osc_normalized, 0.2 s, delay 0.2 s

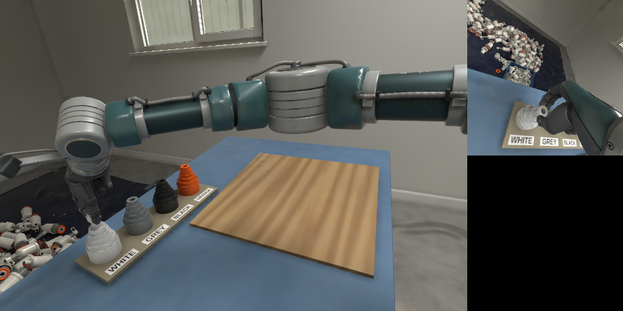R 770 -236 113, 1 -1 -100, 81 -59 2, 17, tips 15 30 124, 23 63 125, 6 63 125, -10 43 56, -22 42 51. Base. Camera 376 124 406, 23 -89 -40, -97 -22 -9

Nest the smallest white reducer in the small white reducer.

[-0.002, 0.005, -0.028, 0.000, 0.000, 0.000, 0.58, 0.000, -0.019, 0.000, 0.000, 0.019, 0.000, 0.000, 0.013, 0.000, 0.000, 0.000, 0.000, 0.000, 0.000, 0.000, 0.000, 0.000, 0.000]
